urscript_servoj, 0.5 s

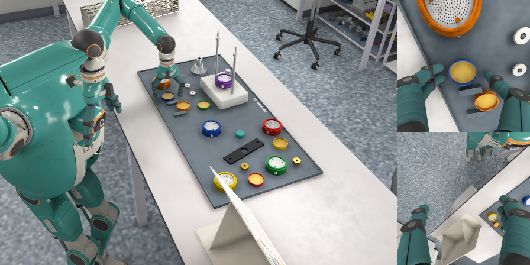R joints -12 146 63 97 -36 100 141, 319 -191 368, 1 0 -100, 0 100 0, 126, tips 0 -75 146, 12 74 147, -12 74 147. L joints 120 125 -125 136 -91 74 56, 251 427 29, 0 0 -100, 91 42 0, 76, tips 0 48 146, 12 -45 146, -12 -45 147. Torso joints 472. Base. Camera 837 -962 1108, -23 72 -65, 95 32 1
servoj([-0.2136, 2.5440, 1.0915, 1.6944, -0.6261, 1.7403, 2.4637]) # right
rq_move(0) # right
set_thumb([0.000, -0.075, 0.146]) # right
set_index([0.012, 0.074, 0.147]) # right
set_middle([-0.012, 0.074, 0.147]) # right
servoj([2.0883, 2.1767, -2.1755, 2.3675, -1.5884, 1.2829, 0.9765]) # left
rq_move(102) # left
set_thumb([0.000, 0.048, 0.146]) # left
set_index([0.012, -0.045, 0.146]) # left
set_middle([-0.012, -0.045, 0.147]) # left
set_torso([0.472])
set_base([0.000, 0.000, 0.0000])

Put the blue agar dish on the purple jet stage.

servoj([-0.2165, 2.5447, 1.0902, 1.6949, -0.6263, 1.7391, 2.4630]) # right
servoj([2.0983, 2.1774, -2.1897, 2.3668, -1.5940, 1.2830, 0.9769]) # left
rq_move(117) # left
set_thumb([0.000, 0.044, 0.146]) # left
set_index([0.012, -0.040, 0.146]) # left
set_middle([-0.012, -0.040, 0.147]) # left
set_base([0.000, 0.000, -0.0001])
